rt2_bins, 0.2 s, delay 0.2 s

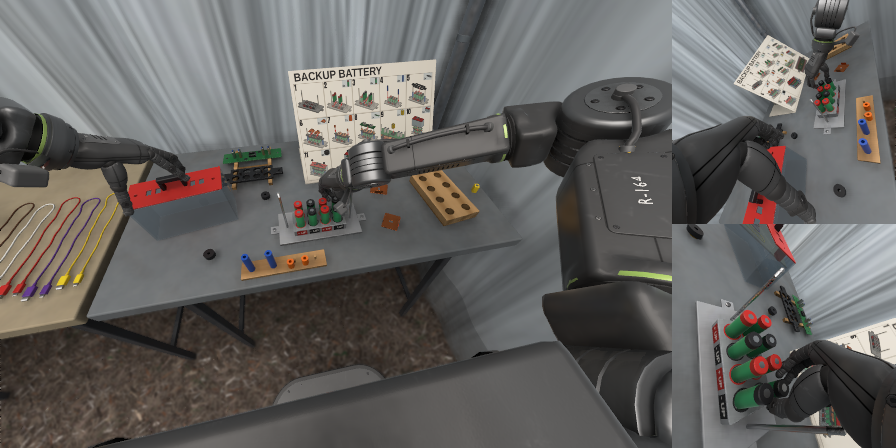R 526 -89 74, 13 -15 -98, 79 61 1, 25, tips 12 20 104, 20 58 105, 5 59 105, -8 36 47, -18 35 43. L 461 230 227, 0 0 -100, -71 70 0, 81, tips 13 10 103, 18 -89 104, 3 -90 105, -11 -90 102, -24 -88 86. Base. Camera 127 -13 507, 59 -12 -80, -19 -98 0

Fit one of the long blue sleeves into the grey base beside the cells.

0 128 129 149 128 128 128 173 128 128 128 128 128 128 128 128 128 128 128 128 128 128 128 128 128 128 128 128 128 0 128 128 128 128 128 128 128 128 128 128 128 128 128 128 128 128 128 128
